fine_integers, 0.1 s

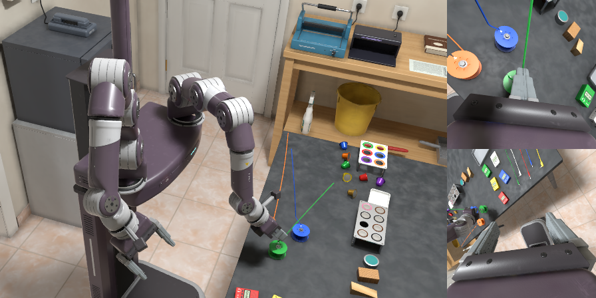R 289 -398 1106, 43 27 -86, -24 -88 -40, 94. L 499 41 880, 54 40 -74, 73 -66 18, 0. Base. Camera 723 -1111 2082, -29 74 -60, 90 42 8
28911,-39823,110629,-26889,4677,-5587,9400,49949,4146,88018,-25335,-12271,-10681,0,0,0,0

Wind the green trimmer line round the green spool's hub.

28854,-39861,110622,-26894,4675,-5594,9400,48968,4944,88413,-25350,-12354,-10737,1795,11,-16,-4
